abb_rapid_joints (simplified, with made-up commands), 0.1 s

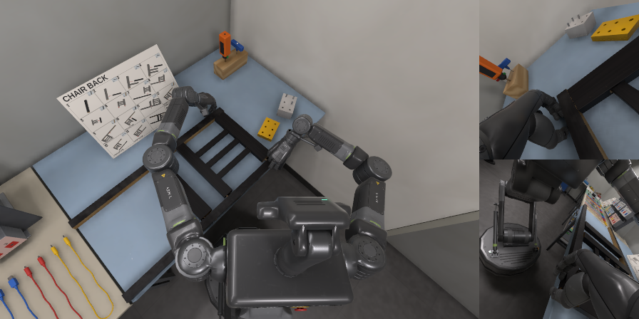R joints 83 31 -78 87 113 -87 -81, 443 -81 17, 0 0 -100, -70 71 0, 20, tips 15 29 124, 23 64 125, 7 64 125, -10 40 66, -21 39 60. L joints 90 28 -82 40 105 -56 -41, 713 236 17, 1 0 -100, -71 71 0, 19, tips 16 -30 124, 23 -64 126, 7 -64 125, -10 -40 66, -22 -39 60. Torso joints 199. Base. Camera 35 155 930, 42 -7 -90, -1 -100 7
T_ROB_R: MoveAbsJ [82.6,31.3,-77.5,86.9,113.1,-87.3,-80.6], v10, fine, tool0;
T_ROB_R: g_MoveTo 20.0;
T_ROB_R: Set_thumb [15.1,29.0,124.3];
T_ROB_R: Set_index [23.4,64.0,125.0];
T_ROB_R: Set_middle [6.6,64.1,124.9];
T_ROB_R: Set_ring [-9.8,40.4,66.0];
T_ROB_R: Set_little [-21.0,39.4,59.9];
T_ROB_L: MoveAbsJ [89.7,28.3,-81.9,40.4,104.9,-56.5,-40.8], v10, fine, tool0;
T_ROB_L: g_MoveTo 19.2;
T_ROB_L: Set_thumb [15.5,-29.8,124.0];
T_ROB_L: Set_index [23.1,-63.7,125.5];
T_ROB_L: Set_middle [6.6,-64.3,125.5];
T_ROB_L: Set_ring [-10.0,-40.2,65.9];
T_ROB_L: Set_little [-21.6,-38.9,59.6];
Set_torso [199.5];
Set_base [0.0,0.0,0.0];

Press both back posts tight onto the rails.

T_ROB_R: MoveAbsJ [82.8,30.0,-77.5,85.0,113.0,-87.4,-81.1], v80, fine, tool0;
T_ROB_R: g_MoveTo 20.2;
T_ROB_R: Set_thumb [15.2,28.9,124.3];
T_ROB_R: Set_index [23.4,64.1,125.1];
T_ROB_R: Set_middle [5.7,64.1,125.5];
T_ROB_R: Set_ring [-10.0,40.3,66.3];
T_ROB_R: Set_little [-20.7,39.4,60.1];
T_ROB_L: MoveAbsJ [89.4,28.9,-82.2,42.8,104.4,-55.9,-39.1], v100, fine, tool0;
T_ROB_L: g_MoveTo 19.6;
T_ROB_L: Set_thumb [15.4,-29.7,124.0];
T_ROB_L: Set_index [24.0,-64.0,125.6];
T_ROB_L: Set_middle [6.3,-64.7,124.8];
T_ROB_L: Set_ring [-10.1,-40.3,65.7];
T_ROB_L: Set_little [-21.3,-39.3,59.5];
Set_base [-0.2,0.0,0.0];
